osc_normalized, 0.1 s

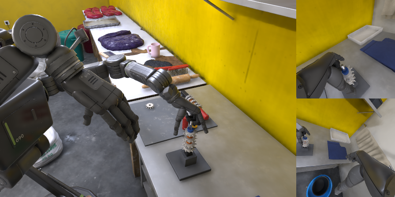R 551 -132 424, 0 0 -100, 100 0 0, 96, tips 15 -12 123, 21 106 124, 4 106 125, -13 107 122, -28 104 102. L 706 158 185, 15 -36 -92, -94 -33 -2, 68, tips 15 10 123, 15 -104 124, 6 -43 74, -10 -41 66, -22 -39 59. Base. Camera 750 -445 731, -27 79 -55, 95 30 -4

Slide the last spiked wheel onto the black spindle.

[-0.001, -0.003, 0.000, 0.000, 0.000, 0.000, -1.00, 0.000, 0.000, 0.000, 0.000, 0.000, 0.000, 0.000, 0.000, 0.000, 0.000, 0.000, 0.000, 0.000, 0.000, 0.000, -0.046, 0.092, 0.002, 0.000, 0.000, 0.000, -0.01, 0.000, 0.000, 0.000, 0.000, 0.008, -0.004, 0.000, 0.000, 0.000, 0.000, 0.000, 0.000, 0.000, 0.000, 0.000, 0.000, 0.000, 0.000]
